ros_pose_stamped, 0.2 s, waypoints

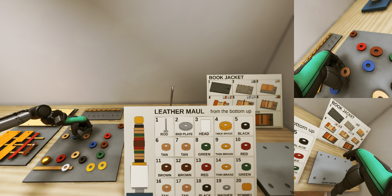R 379 -425 251, 0 0 -100, 97 -26 0, 96, tips 15 -12 123, 21 106 124, 4 106 125, -13 107 122, -28 104 102. L 543 350 23, -9 -14 -99, -89 45 2, 15, tips 15 -26 124, 15 -69 125, 7 -44 73, -10 -41 65, -21 -39 58. Base. Camera 157 6 466, 87 6 -49, 7 -100 -1
right_pose: {position: {x: 0.3788, y: -0.4251, z: 0.2512}, orientation: {x: -0.794, y: -0.608, z: 0.001, w: 0.002}}
right_gripper: {position: 0.0960}
right_thumb: {thumb_x: 0.0150, thumb_y: -0.0120, thumb_z: 0.1231}
right_index: {index_x: 0.0211, index_y: 0.1056, index_z: 0.1242}
right_middle: {middle_x: 0.0040, middle_y: 0.1063, middle_z: 0.1253}
right_ring: {ring_x: -0.0125, ring_y: 0.1067, ring_z: 0.1216}
right_little: {little_x: -0.0281, little_y: 0.1044, little_z: 0.1022}
left_pose: {position: {x: 0.5434, y: 0.3501, z: 0.0229}, orientation: {x: 0.521, y: -0.849, z: 0.037, w: 0.076}}
left_gripper: {position: 0.0154}
left_thumb: {thumb_x: 0.0154, thumb_y: -0.0258, thumb_z: 0.1243}
left_index: {index_x: 0.0155, index_y: -0.0689, index_z: 0.1252}
left_middle: {middle_x: 0.0067, middle_y: -0.0435, middle_z: 0.0727}
left_ring: {ring_x: -0.0096, ring_y: -0.0405, ring_z: 0.0645}
left_little: {little_x: -0.0213, little_y: -0.0391, little_z: 0.0582}
base: {forward: 0.0000, left: 0.0000, turn_left: 0.000}

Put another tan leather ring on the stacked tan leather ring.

right_pose: {position: {x: 0.3788, y: -0.4253, z: 0.2512}, orientation: {x: -0.794, y: -0.608, z: 0.001, w: 0.002}}
left_pose: {position: {x: 0.5435, y: 0.3501, z: 0.0245}, orientation: {x: 0.521, y: -0.849, z: 0.038, w: 0.076}}
left_gripper: {position: 0.0004}
left_thumb: {thumb_x: 0.0153, thumb_y: -0.0292, thumb_z: 0.1235}
left_index: {index_x: 0.0155, index_y: -0.0649, index_z: 0.1242}
left_middle: {middle_x: 0.0067, middle_y: -0.0435, middle_z: 0.0697}
left_ring: {ring_x: -0.0096, ring_y: -0.0405, ring_z: 0.0615}
left_little: {little_x: -0.0203, little_y: -0.0391, little_z: 0.0552}
base: {forward: 0.0001, left: -0.0001, turn_left: 0.000}
